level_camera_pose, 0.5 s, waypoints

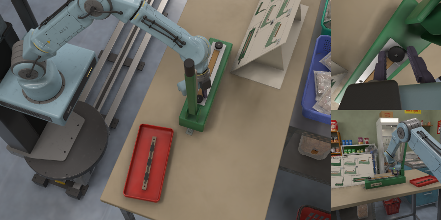R 92 1239 695, 17 94 -29, -88 0 -48, 37. Base. Camera 1329, -3 89 46, 100 3 0
R523810424517594471412500452037 B500500500

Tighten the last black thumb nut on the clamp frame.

R522810424521594472420500441022
